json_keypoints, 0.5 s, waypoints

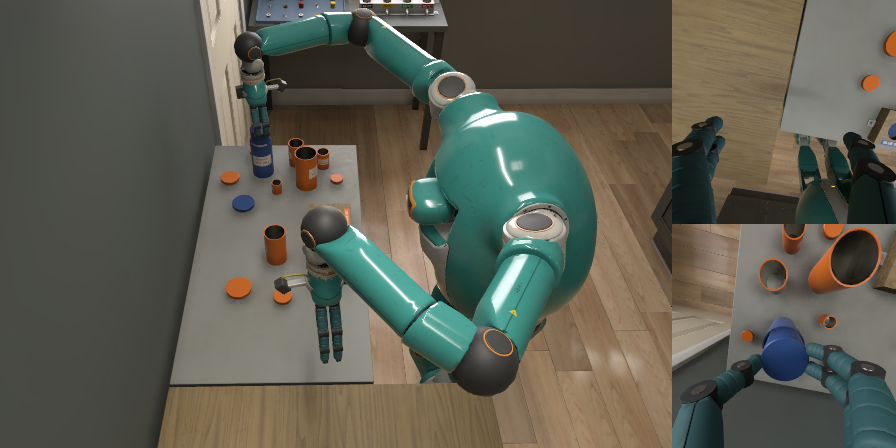R 485 -445 156, -2 1 -100, -13 99 1, 44, tips 0 -31 145, 12 31 146, -12 30 146. L 420 254 228, 0 0 -100, 0 -100 0, 126, tips 0 75 145, 12 -74 147, -12 -74 147. Base. Camera 521 887 1119, -13 -69 -71, -98 17 1
{"right": {"points": [487.6, -445.6, 276.1, 489.4, -476.5, 155.9, 481.3, -413.3, 156.4], "thumb": [0.0, -30.7, 145.1], "index": [11.5, 30.6, 146.4], "middle": [-11.5, 29.7, 146.4]}, "left": {"points": [419.8, 254.3, 348.1, 419.8, 181.4, 228.0, 419.8, 327.5, 228.2], "thumb": [0.0, 75.1, 145.4], "index": [11.5, -74.1, 146.5], "middle": [-11.5, -74.1, 146.5]}, "base": [0.0, 0.0, 0.000]}

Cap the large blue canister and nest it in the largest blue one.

{"right": {"points": [487.6, -445.6, 250.1, 488.4, -468.5, 130.0, 482.4, -421.3, 130.4], "thumb": [0.0, -15.2, 141.1], "index": [11.5, 18.0, 143.4], "middle": [-11.5, 18.6, 144.2]}, "left": {"points": [419.8, 253.6, 347.9, 419.8, 180.7, 227.8, 419.8, 326.8, 228.0]}, "base": [0.1, 0.0, 0.000]}
